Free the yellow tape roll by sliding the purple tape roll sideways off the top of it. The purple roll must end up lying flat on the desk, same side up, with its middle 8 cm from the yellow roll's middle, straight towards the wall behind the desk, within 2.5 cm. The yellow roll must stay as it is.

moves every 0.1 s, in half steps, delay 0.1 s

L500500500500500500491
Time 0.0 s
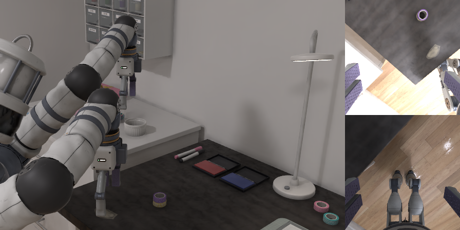C520 R468637479500600500496500400120e452592415 L470615587500600500496500400120e448582528

L509514495500494500500
L522536486500486500476
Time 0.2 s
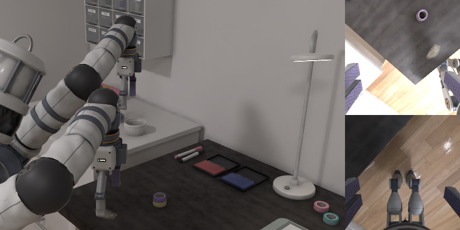C520 R468637479500600500496500400120e452592415 L470616587500600500498500400119e449583528

L540560476500476500500
L552578469500468500477
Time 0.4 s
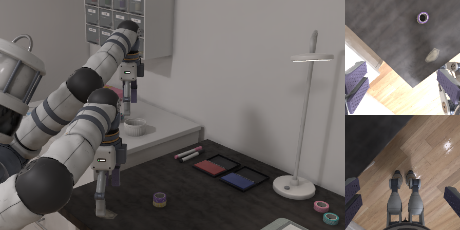C520 R468637479500600500496500400120e453592415 L474622585500600500506500400096e451586525

L557590465500464500500e539558459
L555594463500462500500e537562460
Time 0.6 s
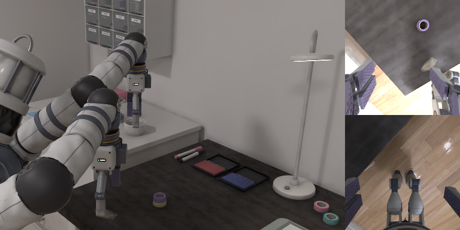C520 R468637479500600500496500400120e452592415 L480631581500600500519500402082e455591521

L540570474500472500500e516532473
L520534486e487482490
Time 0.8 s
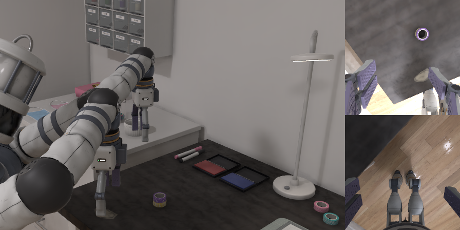C520 R468637479500600500496500400120e452592415 L485639578499600500530500404082e458596518

Le464448504
L500498500500500497500e458442512
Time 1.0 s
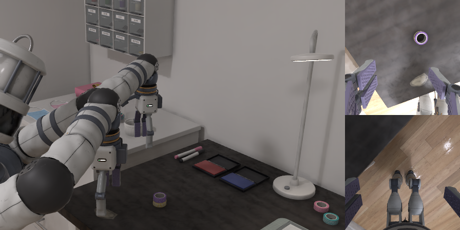C520 R468637479500600500496500400120e452592415 L485640577499600500531500405082e454591518

L500498500e456444519
Le454446523
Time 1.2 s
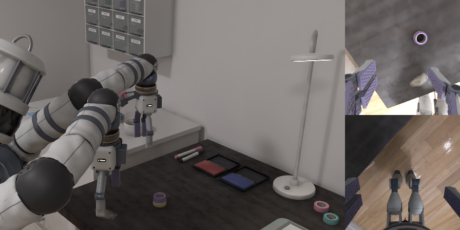C520 R468637479500600500496500400120e453592415 L485640577500600500531500405082e452588519

L500498500500500500487e456452529
L515526490500490500500e480480514
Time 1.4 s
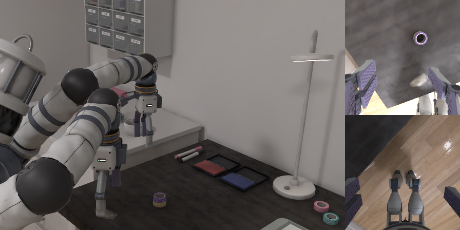C520 R468637479500600500496500400120e453592415 L485640577500600500531500405082e446581523

L535564476500476500500
L544592465500466500500
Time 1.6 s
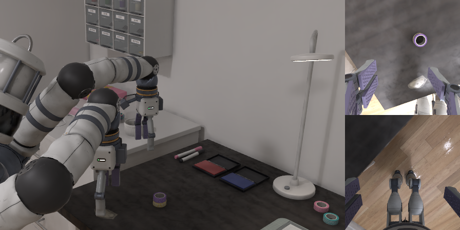C520 R468637479500600500496500400120e453592415 L488646575500600500538500408068e447582523

L544600462500462500500
L537596466502464499500
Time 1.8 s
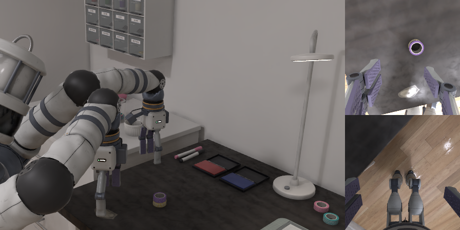C520 R468637479500600500496500400120e453592415 L492654572499600500547500412069e449584522

L528590468500466497500
L518576474500472497500e525540476
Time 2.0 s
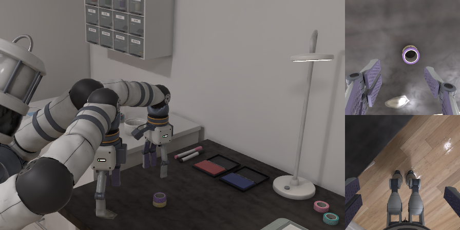C520 R468637479500600500496500400120e452592415 L496666568500600500560500420069e454591518

L509558482500480500500
L504534489500490500500
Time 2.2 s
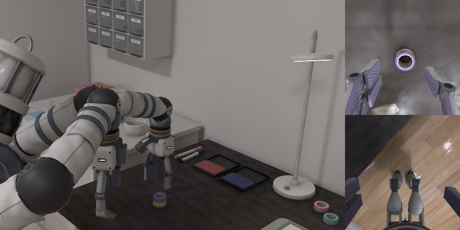C520 R468637479500600500496500400120e453592415 L497672566499600500566500425069e456595516

hold
hold
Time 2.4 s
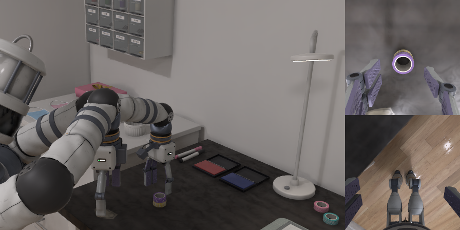C520 R468637479500600500496500400120e452592415 L497674565500600500568500426069e457595516

hold
L503512500500498500493
L504526502500498500484
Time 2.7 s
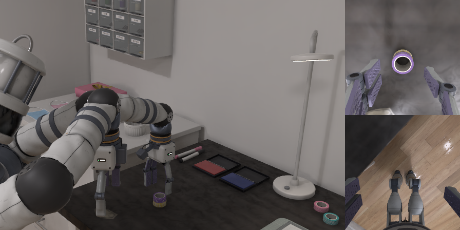C520 R468637479500600500496500400120e453592415 L497674565500600500568500426069e457596516

L504532502500500500500
L503530500500502500478
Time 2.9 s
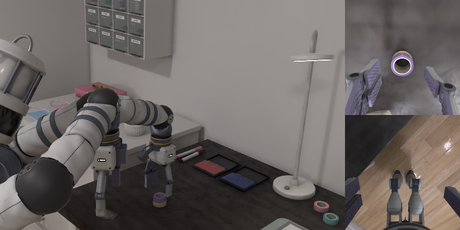C520 R468637479500600500496500400120e453592415 L498677565500600500568500427065e458597517

L502522499
L500516500
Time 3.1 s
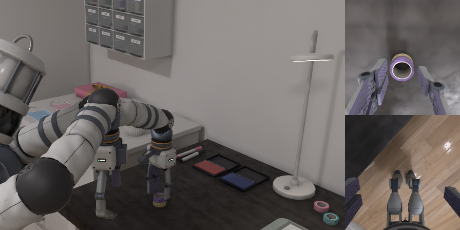C520 R468637479500600500496500400120e453592415 L498680565500600500568500426047e459598517

L500508500
L500504500
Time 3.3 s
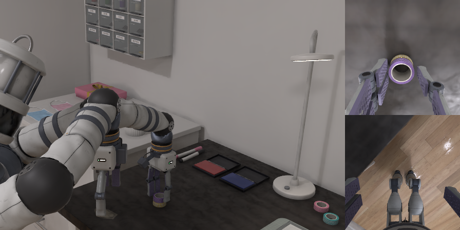C520 R468637479500600500496500400120e453592415 L498682566500600500568500426047e459598517

hold
L500500500500500500496
hold
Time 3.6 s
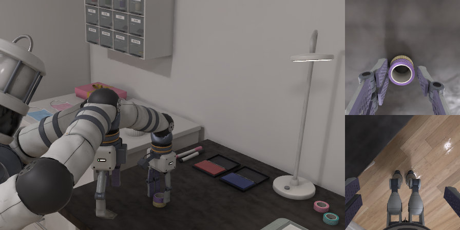C520 R468637479500600500496500400120e453592415 L498682566500600500568500426047e459598517

L500500500500500500493
hold
L500502500
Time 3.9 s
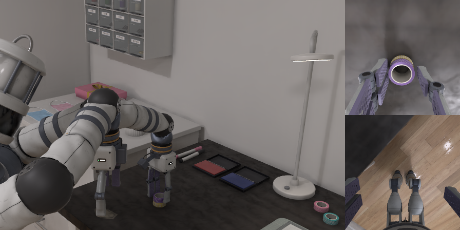C520 R468637479500600500496500400120e453592415 L498682565500600500568500426040e459598517

hold
L500502500500500500497
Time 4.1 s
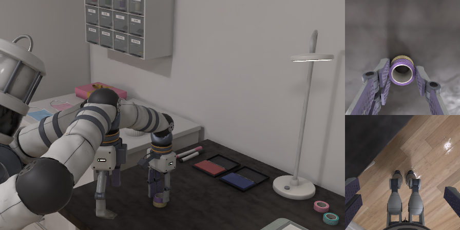C520 R468637479500600500496500400120e453592415 L498682566500600500568500426040e459599517

L500500500
hold
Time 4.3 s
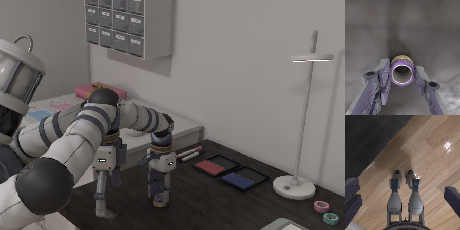C520 R468637479500600500496500400120e453592415 L498682565500600500568500426038e459599517

hold
L505500506500500500497
L514500514
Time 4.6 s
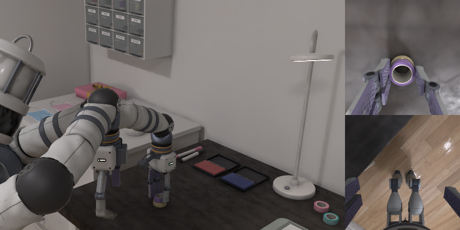C520 R468637479500600500496500400120e453592415 L498682566500600500568500426038e459599517

L524500522
L529500528
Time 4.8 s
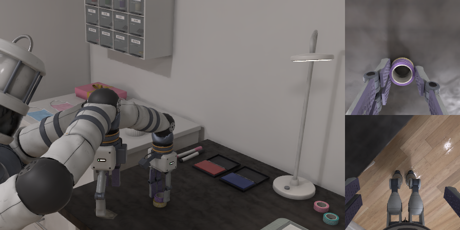C520 R468637479500600500496500400120e452592415 L500682567499600500568500426037e460600520

L533500532
L536500533
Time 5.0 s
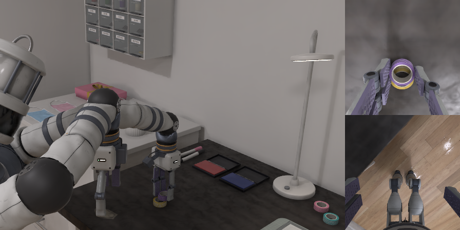C520 R468637479500600500496500400120e452592415 L503682570499600500568500426037e462602524

L536502533
L534504531
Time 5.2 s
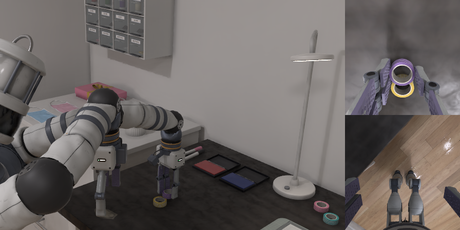C520 R468637479500600500496500400120e452592415 L507682574499600500568500426037e463604528

L528510526
L521514522
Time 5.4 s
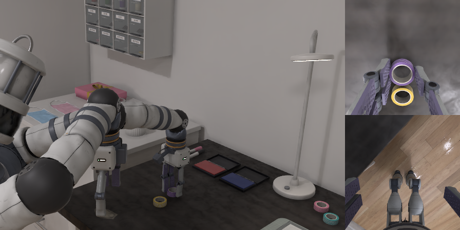C520 R468637479500600500496500400120e452592415 L510682577499600500568501426037e465607532

L513514512
L507514505
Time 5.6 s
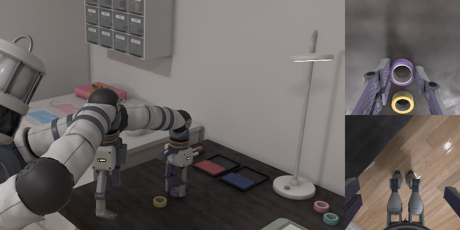C520 R468637479500600500496500400120e452592415 L512684579499600500568500426037e465609534

L504510502
L503506500
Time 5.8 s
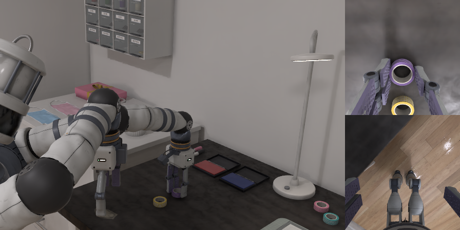C520 R468637479500600500496500400120e452592415 L513685579499600500568500426037e466610535

L500504500
hold
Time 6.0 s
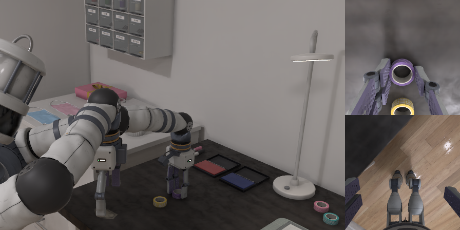C520 R468637479500600500496500400120e453592415 L513686579500600500568500426037e466610535

hold
L500502500500500500519
